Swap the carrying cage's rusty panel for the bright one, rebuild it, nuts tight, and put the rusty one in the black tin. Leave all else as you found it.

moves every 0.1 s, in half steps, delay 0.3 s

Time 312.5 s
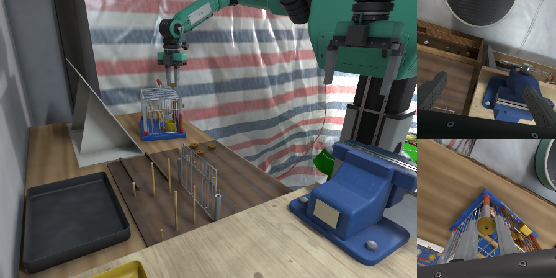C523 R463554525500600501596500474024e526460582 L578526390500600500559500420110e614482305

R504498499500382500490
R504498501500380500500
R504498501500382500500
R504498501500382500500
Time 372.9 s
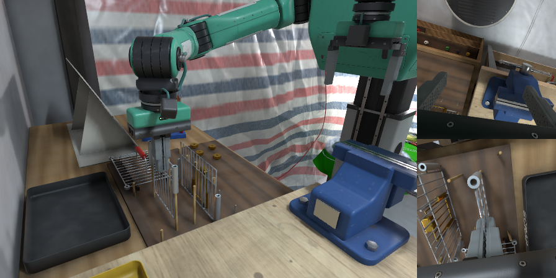C523 R477565367500600500414500449002e489506460 L578526390500600500559500420110e614482305

R501508504
R501508504
R501508502
R501508502
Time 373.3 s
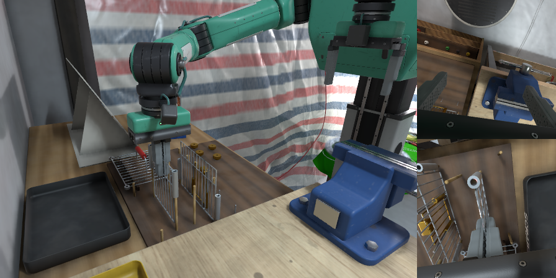C523 R477567367500600500414500449002e489507460 L578526390500600500559500420110e614482305

R501506504
hold
hold
R501502502500500500518
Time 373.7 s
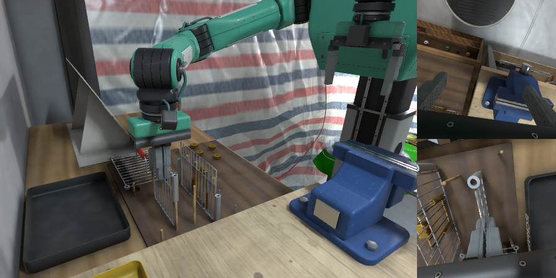C523 R477570367500600500414500449002e490508460 L578526390500600500559500420110e614482305

hold
hold
hold
hold
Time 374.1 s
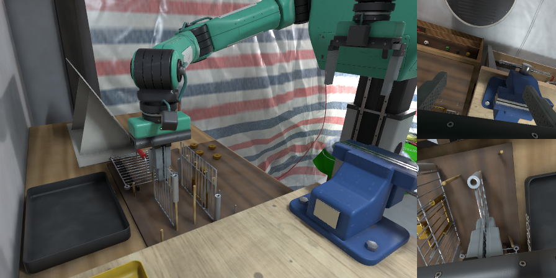C523 R477570367500600500414500449005e490508460 L578526390500600500559500420110e614482305

hold
R501468504
R501440504
R501428504
R500432511500498500500
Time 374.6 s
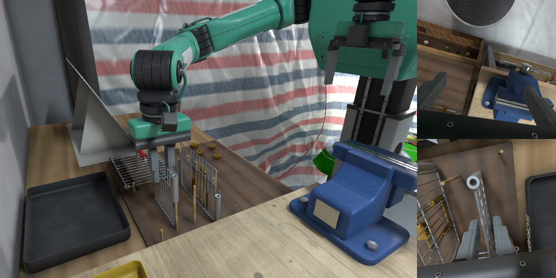C523 R477570367500600500414500449020e490508460 L578526390500600500559500420110e614482305

R497446533500492500500
R490462556500488500504
R484478582502482499500e478500571
R483488597502476499500
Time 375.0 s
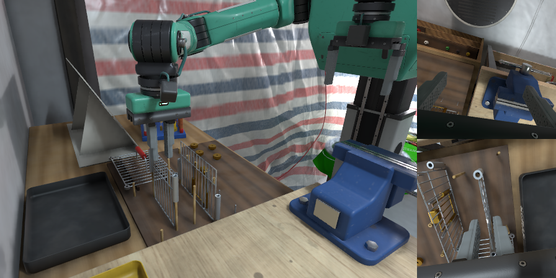C523 R477557368500600500414500449020e487502462 L578526390500600500559500420110e614482305

R482494604500474500500
R480494607500474500500
R482494604502474499500
R483494601502476499500
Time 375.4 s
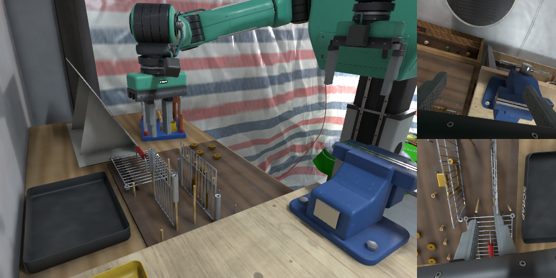C523 R474551384500600500422500438024e482501477 L578526390500600501559501420110e614482305

R482494604502476499500
R482494604502474499500
R481494602500474500500
R483494601499476498500
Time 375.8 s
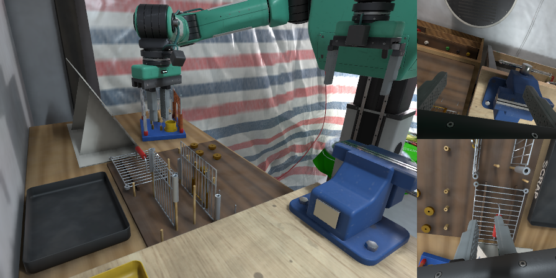C523 R470550407499600500435499424024e480499500 L578526390500600500559500420110e614482305

R483494601501476497500
R481494602502474499500
R482494604502474499500
R483494601500476500500
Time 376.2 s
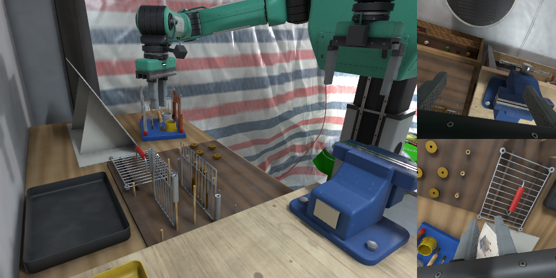C523 R465549430500600499451499413024e482496522 L578526390500600500559500420110e614482305

R483492601500476500500
R483492601502476499500
R483494601500474500500
R482494600501474502500
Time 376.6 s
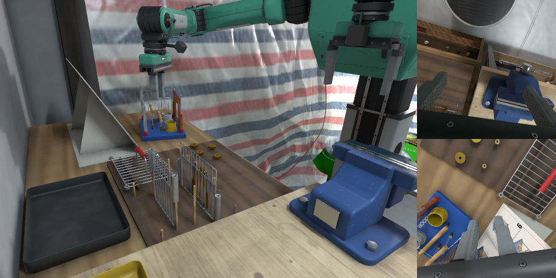C523 R461548452500600500469500405024e488492542 L578526390500600500559500420110e614482305

R483492601503476501500
R483492601502476499500
R481494602500474500500
R482494600500474500500
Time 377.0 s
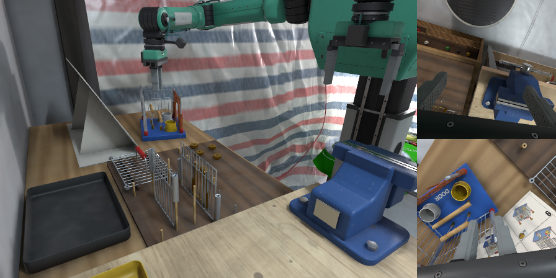C523 R456547475500600500488500401024e498486559 L578526390500600500559500420110e614482305

R482494600500476500500
R481494598500476500500
R485502590503478501500
R488512574503482501500
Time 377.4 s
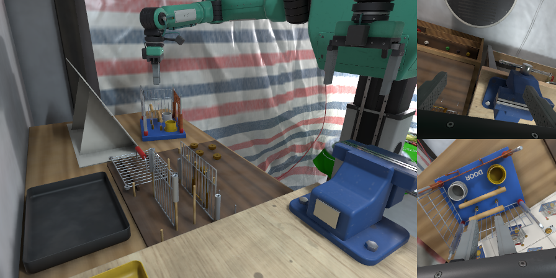C523 R452546498500600500508500400024e509479571 L578526390500600500559500420110e614482305

R493522547500488500500
R498526524500494500500
R502518506
hold
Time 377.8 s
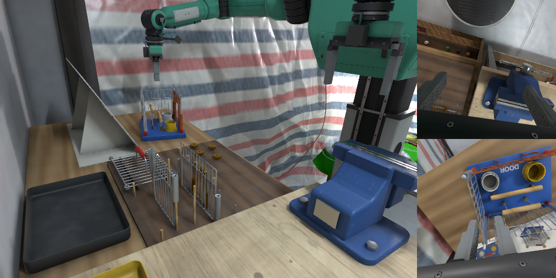C523 R448547517500600500524501403024e517474578 L578526390500600500559500420110e614482305

hold
hold
hold
hold
